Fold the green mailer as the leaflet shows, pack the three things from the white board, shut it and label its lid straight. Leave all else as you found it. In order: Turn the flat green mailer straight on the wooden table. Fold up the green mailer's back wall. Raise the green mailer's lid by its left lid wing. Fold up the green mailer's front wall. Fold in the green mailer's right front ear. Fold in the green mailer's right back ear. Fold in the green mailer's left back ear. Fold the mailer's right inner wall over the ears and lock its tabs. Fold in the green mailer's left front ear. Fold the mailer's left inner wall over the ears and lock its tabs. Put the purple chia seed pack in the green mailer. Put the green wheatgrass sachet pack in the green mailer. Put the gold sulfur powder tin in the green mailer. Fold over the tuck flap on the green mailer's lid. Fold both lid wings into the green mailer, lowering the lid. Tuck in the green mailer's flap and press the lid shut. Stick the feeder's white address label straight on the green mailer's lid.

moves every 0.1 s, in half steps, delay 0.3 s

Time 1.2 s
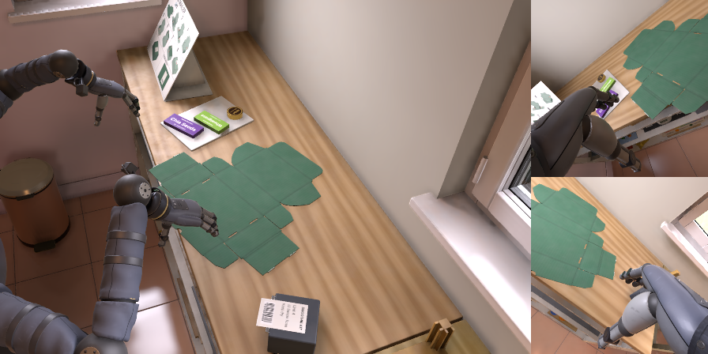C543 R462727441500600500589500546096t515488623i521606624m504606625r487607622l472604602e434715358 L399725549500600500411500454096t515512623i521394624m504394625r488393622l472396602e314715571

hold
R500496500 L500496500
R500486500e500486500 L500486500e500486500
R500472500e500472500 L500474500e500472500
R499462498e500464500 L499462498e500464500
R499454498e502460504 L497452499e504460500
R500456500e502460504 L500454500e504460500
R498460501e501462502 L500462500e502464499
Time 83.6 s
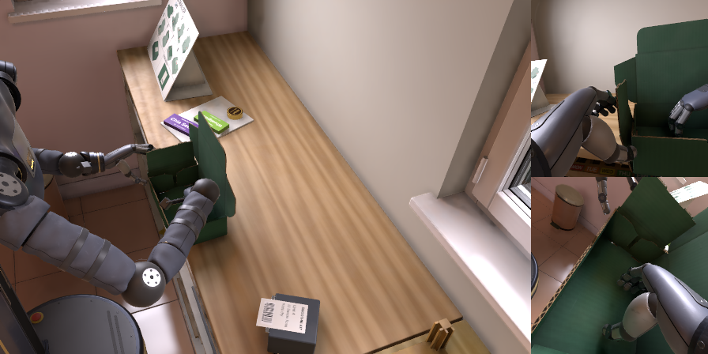C543 R458777501501600501466499594070t515503624i521588625m504588625r488590622l473592608e444725404 L423759530579560491450556434070t515496624i521410625m504411625r488410621l473409609e294746535

Li500501500
hold
Li500502500
L506504504
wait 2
L514502498506500504500t500501500m500499500r500499500l500499499
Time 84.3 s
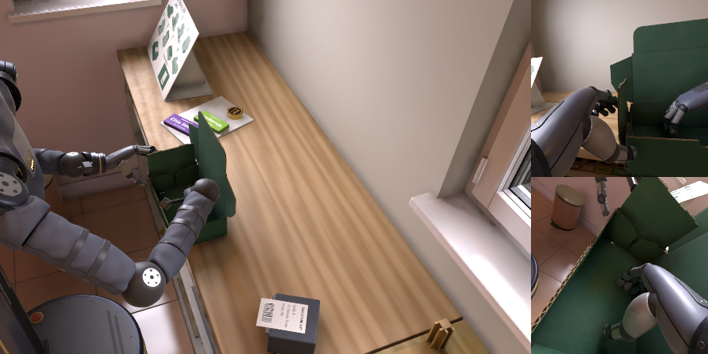C543 R458777501501600501466499594070t515503624i521588625m504588625r488590622l473592608e444725404 L424759529579561490449555434070t515496624i521410625m504411625r488410621l473409609e296747536

L525500493516500506500t500502500i500500501m500498500r500498500l500498499
L522498490524498509500i500499501
L513496490530496508500e520510495
L508496488535498508500i501499500
L508496488535498510500
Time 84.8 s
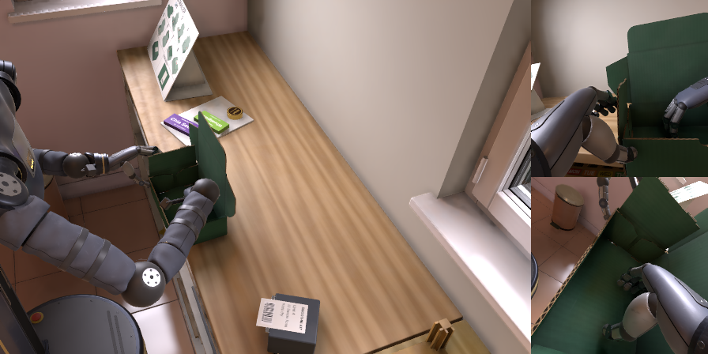C543 R458777501501600501466499594070t515503624i521588625m504588625r488590622l473592608e444725404 L427759528577563495448559438072t515498624i521410626m504410625r488409621l473410609e299749536

L509496487534498511500i501499499
L512496488532500512500
L512498488527506516500
L511502491522510519500t500498501
L515504493512516521500
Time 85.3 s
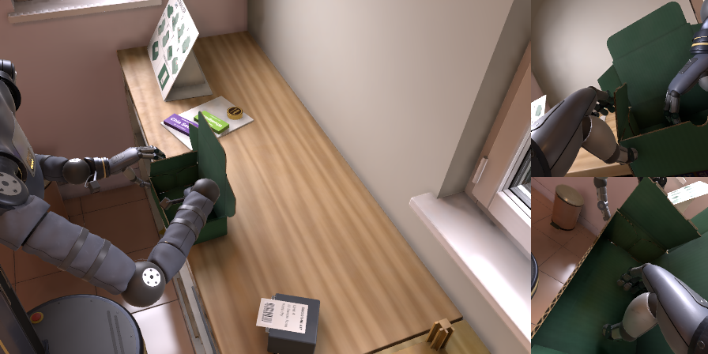C543 R458777501501600501466499594070t515503624i521588625m504588625r488590622l473592608e444724404 L428758525570569520442571460075t515499624i520409625m504409625r488409621l474410609e304752533

L517506494502522523500t500498500
L518508496496526526500t500498500i502499500
L519510498495524528500
L520512500494518531500i502500501l499497499
L520514500493514534500t501497500e567496551
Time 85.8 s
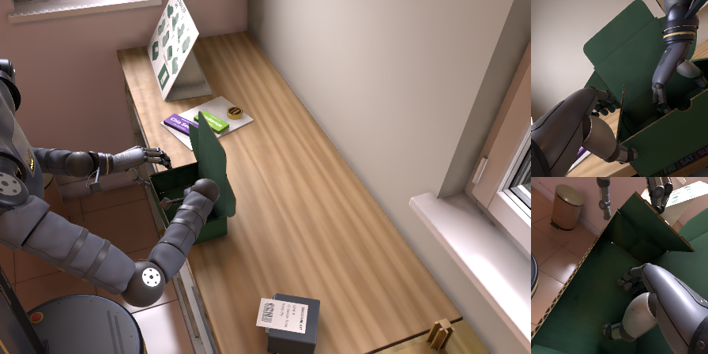C543 R458777501501600501466499594070t515503624i521588625m504588625r488590622l473592608e444724404 L430758523558580517424561476074t515498624i520409625m504409625r488408621l474410609e312752543

L518514501492512536500
L517510503491510539500i501501500
L515498504493512547500
L511486504495516553500
L508484503496522550500i499500499
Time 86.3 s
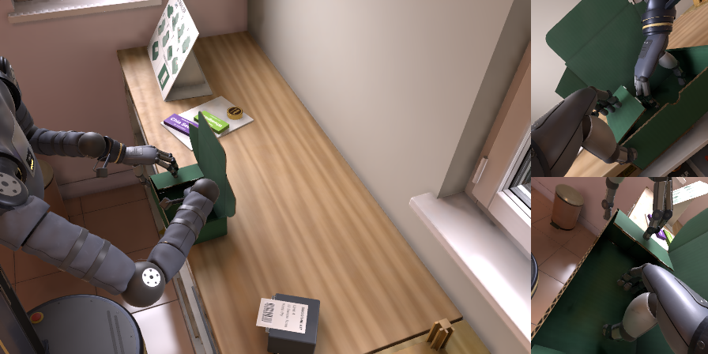C543 R458777501501600501466499594070t515503624i521588625m504588625r488590622l473592608e444725404 L432761522536593506408536484074t515498624i522409626m504409625r488408621l473409608e325751554

L506488504497528541500
L505494511498540525500t499500500i499500500m501500501
L503500516500552509500t499501500m501501501
L505502522499558503500t499502500
L507504525499558503500m501501500
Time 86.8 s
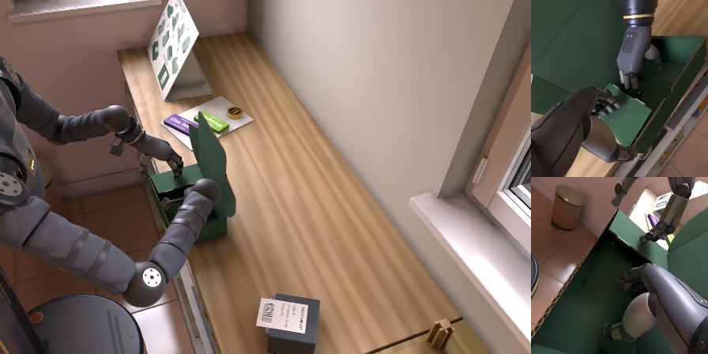C543 R458777501501600501466499594070t515503624i522589625m504588625r488590622l473592608e444725404 L432757523497600501400497504072t516496624i522409625m503408625r488408621l473409608e349748561

L511504524498556501500t500501500
L512504521495556498500
L514508520490556492500
L514510522484552485500
L514514520479550483500m500499500
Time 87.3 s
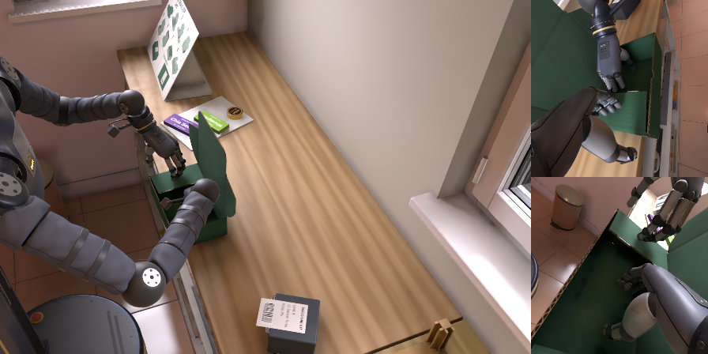C543 R458777501501600501466499594070t515503624i521588625m504588625r488590622l473592608e444725404 L433757529497600503416496555073t515497624i521409625m504409625r488408621l473409608e350739573

L514518516476546482500e494506496
L511526510466532478500e483520481
L507528506459518477500e472528473
L504522505472506486500m499498500
hold
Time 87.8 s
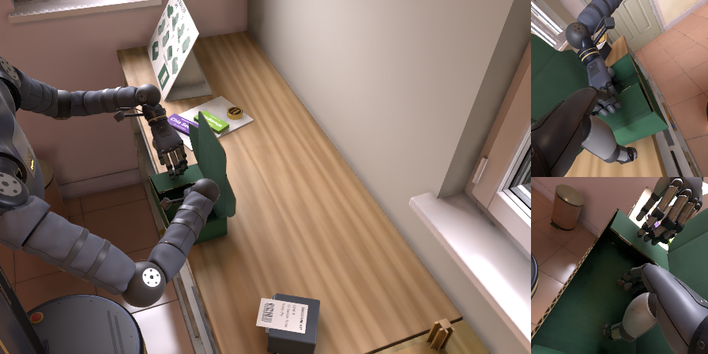C543 R458777501501600501466499594070t515503624i521588625m504588625r488590622l473592608e444725404 L436759533510598483451520585073t515497624i521409625m505410625r488408621l473409608e348736577

hold
Lm500500501
L504504498500502500500t500496500i500504500m500504501r500505500l500505501
L505506498495502498500t500488500i500512500m500512500r500513500l500513501
L505510498492502497500i500512500m500512500r500513500
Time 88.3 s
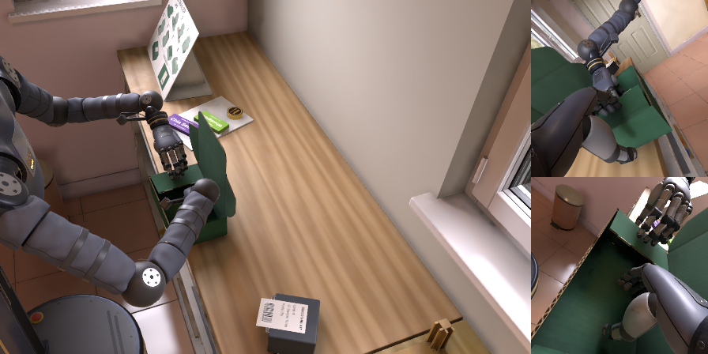C543 R458777501501600501466499594070t515503624i521588625m504588625r488590622l473592608e444724404 L436762533518592466457538582074t515497624i521409625m504408625r488408621l473409608e344740573

L505512498492502497500t500489500i500512500m500512500r500512500
L506510495493502499500t500490500i500511500m500512500r500505500l499506499
L506508495501502502500t500501500i500501500m501500500r500503500l499501500
L506508495506504504500t500498499i499500499m501499499
L506510495509504505500
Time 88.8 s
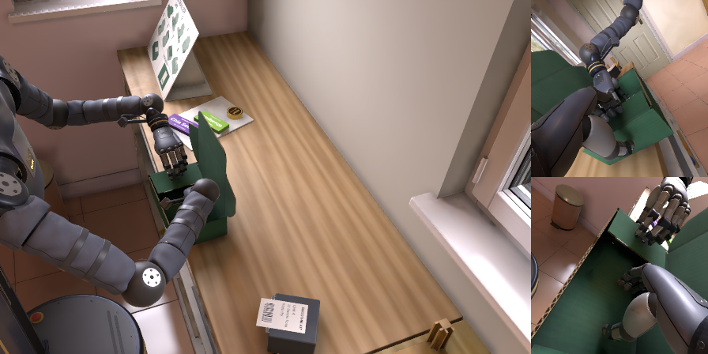C543 R458777501501600501466499594070t515503624i521588625m504588625r488590622l473592608e444724404 L437763531520590461460544581047t515484625i521423626m504421626r488424621l473422609e344741572

L506510495511502506500t501492499i500506499m500505499r500505500l500505500
L505510496514500507500m500505500r500505500
L504512498518500510500t500496500i500506500
L504514498520500511500t500497500m500503500r500501500l500502500
L503518497523500512500t500497500i500504500l500502500
